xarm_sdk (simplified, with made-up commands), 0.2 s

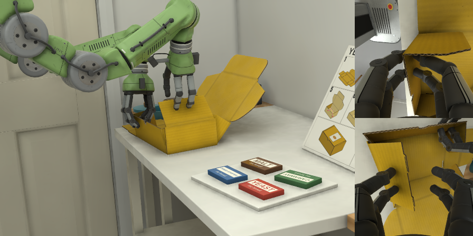R 529 -37 139, 0 32 -95, 1 95 32, 60, tips 19 -37 146, 18 38 147, -18 38 146, -18 -37 146. L 439 88 52, -13 -19 -97, 99 0 -13, 0, tips 19 3 144, 18 -9 146, -18 -7 147, -18 5 144. Base. Camera 10 -1593 467, 30 92 -23, 94 -33 -7
right.set_servo_cartesian([529.1, -37.1, 138.8, 161.5, -0.3, 179.7])
right.set_gripper_position(401)
right.move_thumb(18.7, -37.4, 146.5)
right.move_index(18.4, 38.1, 146.9)
right.move_middle(-18.4, 38.1, 146.5)
right.move_ring(-18.4, -37.1, 146.2)
left.set_servo_cartesian([439.3, 87.7, 51.8, -172.4, 10.6, 91.7])
left.set_gripper_position(0)
left.move_thumb(18.6, 3.4, 143.9)
left.move_index(18.4, -8.8, 146.3)
left.move_middle(-18.4, -7.4, 146.7)
left.move_ring(-18.4, 5.2, 144.2)
base.move(0.0, 0.0, 0.0)

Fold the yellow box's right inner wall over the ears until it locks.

right.set_servo_cartesian([530.2, -38.2, 137.6, 161.3, -0.2, 179.8])
right.set_gripper_position(389)
right.move_thumb(18.4, -35.8, 146.4)
right.move_index(18.4, 38.2, 146.9)
right.move_middle(-18.4, 37.8, 146.4)
right.move_ring(-18.4, -37.4, 146.2)
left.set_servo_cartesian([437.6, 86.6, 43.4, -171.8, 10.1, 91.3])
left.set_gripper_position(1)
left.move_thumb(18.4, -16.6, 131.8)
left.move_index(18.4, 26.4, 122.9)
left.move_middle(-18.4, 28.6, 122.4)
left.move_ring(-18.4, -25.6, 123.9)
